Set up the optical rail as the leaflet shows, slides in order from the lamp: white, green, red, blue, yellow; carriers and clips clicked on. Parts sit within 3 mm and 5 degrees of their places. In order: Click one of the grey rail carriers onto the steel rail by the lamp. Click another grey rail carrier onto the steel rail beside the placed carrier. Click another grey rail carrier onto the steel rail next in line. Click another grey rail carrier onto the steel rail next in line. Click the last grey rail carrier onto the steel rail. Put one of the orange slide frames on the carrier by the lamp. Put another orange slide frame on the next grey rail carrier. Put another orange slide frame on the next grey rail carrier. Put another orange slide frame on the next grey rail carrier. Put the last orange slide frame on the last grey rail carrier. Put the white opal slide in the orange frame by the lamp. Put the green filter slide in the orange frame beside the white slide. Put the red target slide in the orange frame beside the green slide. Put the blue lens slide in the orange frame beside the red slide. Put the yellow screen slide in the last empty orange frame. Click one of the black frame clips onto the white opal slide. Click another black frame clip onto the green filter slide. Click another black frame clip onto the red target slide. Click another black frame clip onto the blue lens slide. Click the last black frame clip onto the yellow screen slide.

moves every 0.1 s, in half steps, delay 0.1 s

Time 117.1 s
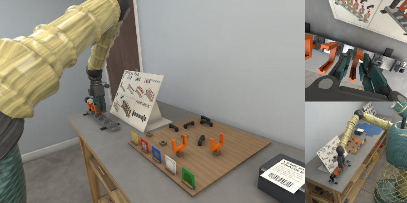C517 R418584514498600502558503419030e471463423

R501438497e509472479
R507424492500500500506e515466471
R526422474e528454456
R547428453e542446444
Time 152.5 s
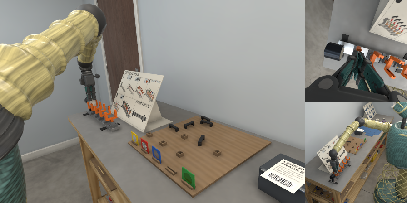C517 R399572540499600502558502418002e446475436

R500502500
R500500500500500500514
hold
R500498500
hold
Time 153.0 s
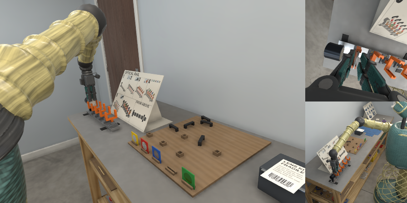C517 R399572540499600502558502418020e446475436

hold
hold
R501480497
R503462494500498500505e510482490
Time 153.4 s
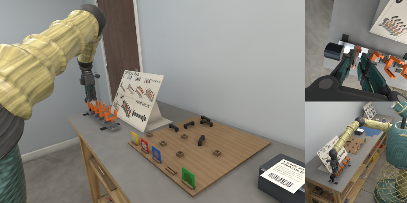C517 R399572540499600502558502418020e446474435

R517452474500492500500e531464478
R534456451500488500500e551446464
R550468430498482501500e568442454
R558482416498480501500e580446447
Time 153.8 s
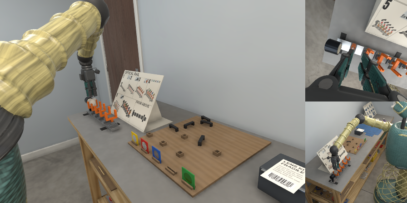C517 R404563532499600502563502422025e457463428

R561494410498478501500e583452444
R563502409498478501500e580458443
R563506409498478501500e578466442
R561506410497478499500e575472441
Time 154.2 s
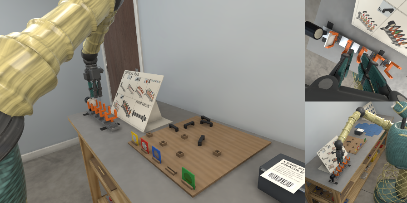C517 R418562513499600502575502434025e474453415

R563508409497478499500e574478440
R563508409497478499500e573480438
R563510409497478499500e572484436
R563510409498478501500e570486433
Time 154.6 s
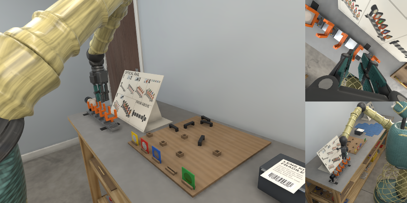C517 R431563493499600502585502447025e490448401

R563508409498478501500e568488429
R561508410497478499500e565492428
R563508409499478498500e564496427
R563508409497480499500e564498422
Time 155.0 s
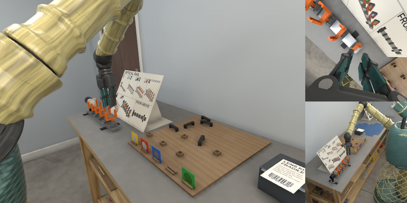C517 R445565473499600501593502462025e505446384

R563508409497480499500e562502419
R561510410497478499500e561506417
R561510410497478499500e559508414
R564508411499478498500e556510408
